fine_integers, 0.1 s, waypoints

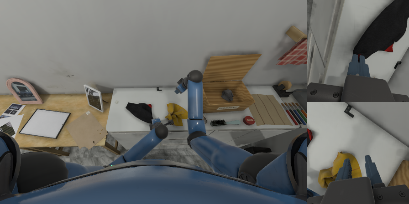R 607 -177 179, 34 17 -92, 70 -71 13, 32. L 411 -8 51, 53 14 -83, 82 17 55, 3. Base. Head 0 58. Camera 99 0 832, 53 0 -85, 0 -100 0
60747,-17669,17949,-28176,-11934,-6092,3151,41068,-816,5078,17073,21171,6595,259,0,0,0,17,10111

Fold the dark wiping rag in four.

60905,-17619,17951,-28044,-12002,-6250,3151,40161,-1507,3233,17116,21387,6433,428,7,28,-4,89,10107
